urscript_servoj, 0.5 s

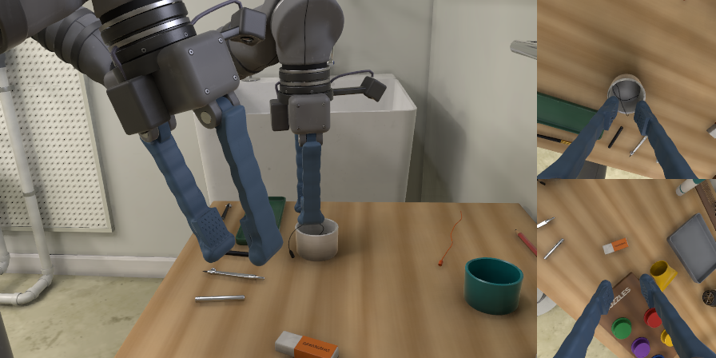R joints 47 49 -43 117 100 -126 38, 532 -281 153, 30 -2 -95, 78 -57 26, 40. L joints 51 -11 -33 62 144 142 -13, 598 -32 69, 0 0 -100, 10 -100 0, 24. Camera 582 -636 338, -6 94 -35, 100 4 -5
servoj([0.8257, 0.8634, -0.7537, 2.0372, 1.7454, -2.1990, 0.6568]) # right
rq_move(173) # right
servoj([0.8841, -0.1990, -0.5677, 1.0869, 2.5053, 2.4842, -0.2351]) # left
rq_move(205) # left

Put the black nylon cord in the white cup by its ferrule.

rq_move(209) # right
servoj([0.8402, -0.2365, -0.5631, 1.1709, 2.3381, 2.6423, 0.0745]) # left
